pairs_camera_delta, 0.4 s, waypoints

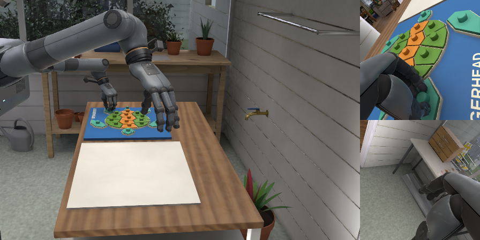R -55 -8 961, -5 94 35, 62 30 -73, 96, tips 17 -13 122, 29 106 123, 6 107 125, -18 107 121. L -398 -68 2189, -2 94 33, -74 -24 62, 15, tips 16 -30 123, 25 -63 125, 6 -62 125, -13 -42 57. Base. Camera 1560, 4 -94 -35

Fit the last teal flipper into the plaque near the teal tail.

R: position x=+0 y=+0 z=+0 index index_x=+0 index_y=+0 index_z=+0 ring ring_x=+0 ring_y=+0 ring_z=+0 | L: position x=+2 y=-20 z=-5 rotation rx=-0.1 ry=+0.0 rz=+0.0 grip=+34 thumb thumb_x=+1 thumb_y=+19 thumb_z=+0 index index_x=+2 index_y=-17 index_z=+0 middle middle_x=+0 middle_y=-18 middle_z=+0 ring ring_x=+0 ring_y=+2 ring_z=+6 | base forward=+0 left=+0 turn_left=+0.0
